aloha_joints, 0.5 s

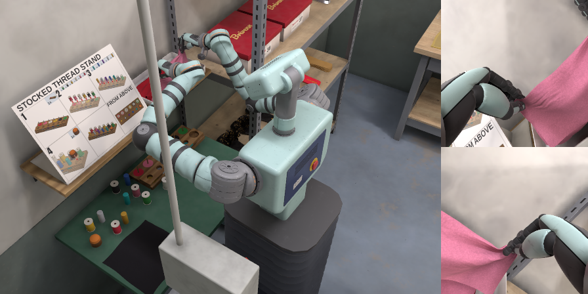R joints 53 16 7 102 42 -101 44, 613 -217 545, 54 9 -83, 84 -2 54, 0, tips 8 46 101, 17 33 102, 3 54 106. L joints 90 26 -59 94 59 -113 114, 563 -35 548, 55 1 -84, -84 -2 -55, 0, tips 13 -35 103, 20 -43 105, 4 -41 104. Torso joints 401. Base. Camera -491 890 1544, 45 -54 -71, -78 -62 -2
[1.564, 0.450, -1.034, 1.642, 1.034, -1.966, 1.984, 0.00, 0.013, -0.035, 0.103, 0.020, -0.043, 0.105, 0.004, -0.041, 0.104, 0.926, 0.287, 0.116, 1.785, 0.730, -1.761, 0.765, 0.00, 0.008, 0.046, 0.101, 0.017, 0.033, 0.102, 0.003, 0.054, 0.106, 0.401, 0.000, 0.000, 0.000]

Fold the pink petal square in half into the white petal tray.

[1.559, 0.446, -1.053, 1.549, 0.962, -1.835, 1.902, 0.00, 0.015, -0.051, 0.096, 0.016, -0.029, 0.099, 0.004, -0.037, 0.102, 0.885, 0.284, 0.111, 1.810, 0.723, -1.745, 0.757, 0.00, 0.015, 0.060, 0.095, 0.016, 0.025, 0.097, 0.004, 0.043, 0.102, 0.401, 0.000, 0.000, 0.000]
